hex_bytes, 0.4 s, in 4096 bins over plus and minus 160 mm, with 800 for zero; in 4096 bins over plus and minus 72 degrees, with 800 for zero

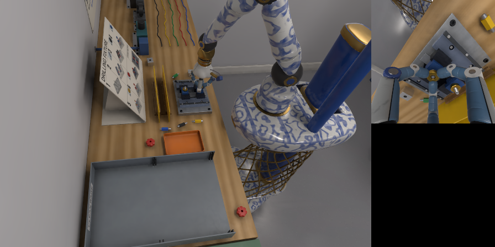R 132 846 866, 0 100 0, -94 0 -33, 18, tips 0 -17 131, 15 8 131, -14 8 131. Base. Camera 910, 6 79 61, 100 -7 0

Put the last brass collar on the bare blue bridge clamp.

7FF8018A1800800800FA7800800800800800800800800800800800800
